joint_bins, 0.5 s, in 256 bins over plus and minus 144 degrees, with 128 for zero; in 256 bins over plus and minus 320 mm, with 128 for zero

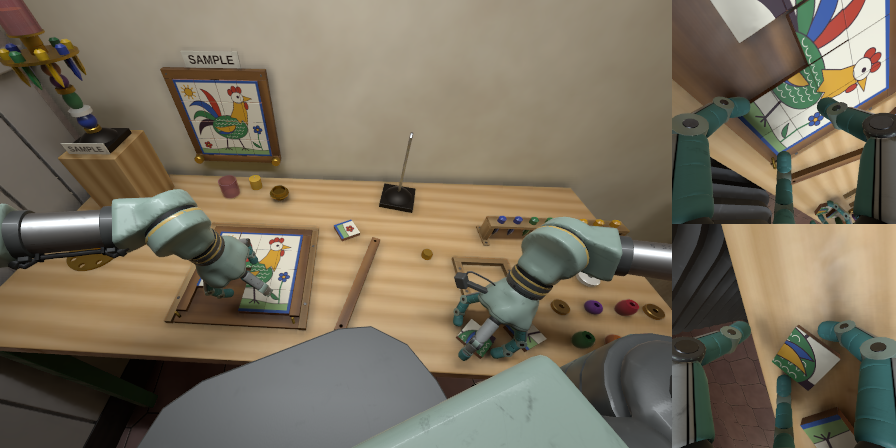R joints 90 101 -119 136 -108 76 -103, 182 -351 25, -14 38 -91, 32 -86 -41, 77, tips 0 -46 147, 41 23 146, -40 23 147. L joints 94 27 -107 116 -122 72 48, 447 32 69, 13 -23 -96, 90 -37 21, 77, tips 0 46 147, 40 -24 147, -41 -24 147. Torso joints 296. Base. Head -21 47. Camera 98 -30 570, 63 -24 -73, -36 -93 0

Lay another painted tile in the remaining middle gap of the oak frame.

128 128 127 128 128 127 128 95 128 133 128 124 126 128 132 125 128 130 132 127 130 129 125 118 138 128 128 128 128 128 128 128 128 128 128 128 128 128 128 128
